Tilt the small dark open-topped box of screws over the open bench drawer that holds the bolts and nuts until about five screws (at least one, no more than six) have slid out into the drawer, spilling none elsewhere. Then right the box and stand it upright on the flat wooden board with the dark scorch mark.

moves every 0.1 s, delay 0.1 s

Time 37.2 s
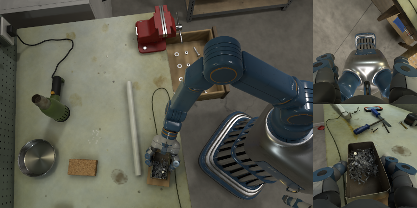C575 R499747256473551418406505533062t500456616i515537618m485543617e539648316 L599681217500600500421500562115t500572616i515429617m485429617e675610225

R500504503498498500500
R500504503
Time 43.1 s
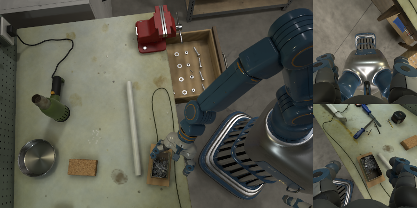C575 R508716257463571440415501552096t500440615i515558617m485558617e571618314 L599681217500600500421500562115t500572616i515429617m485429617e675610225

done
